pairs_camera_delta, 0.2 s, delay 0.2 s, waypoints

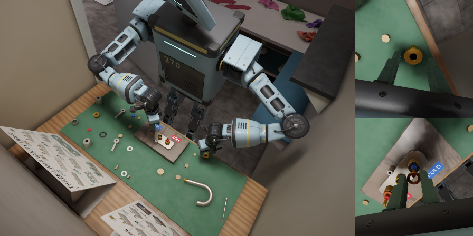R -127 35 1093, -7 58 81, -32 -78 53, 23. L 152 184 1123, -7 58 81, 97 -14 19, 45. Base. Camera 1058, 7 -58 -81

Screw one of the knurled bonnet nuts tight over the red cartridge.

R: position x=-2 y=+10 z=+14 rotation rx=+0.0 ry=+0.6 rz=+0.5 grip=-6 | L: position x=-1 y=+6 z=+8 rotation rx=+0.0 ry=+0.0 rz=+0.0 | base forward=+0 left=+0 turn_left=+0.0
